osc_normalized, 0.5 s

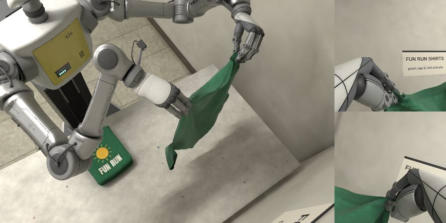R 677 1 572, 51 27 -82, 86 -17 48, 0, tips 20 55 130, 25 65 137, 5 58 134, -11 54 132. L 720 260 572, 23 -76 -61, -81 20 -55, 0, tips 17 -43 135, 26 -57 136, 5 -53 136, -12 -51 132. Base. Camera 817 -301 1165, -25 39 -89, 81 58 3

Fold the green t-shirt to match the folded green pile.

[-0.001, -0.002, 0.000, 0.000, 0.000, 0.000, 1.00, 0.000, 0.000, 0.000, 0.000, 0.000, 0.000, 0.000, 0.000, 0.000, 0.000, 0.000, 0.000, -0.001, -0.002, 0.001, 0.000, 0.000, 0.000, 1.00, 0.000, 0.000, 0.000, 0.000, 0.000, 0.000, 0.000, 0.000, 0.000, 0.000, 0.000, 0.000, 0.000, 0.000, 0.000]
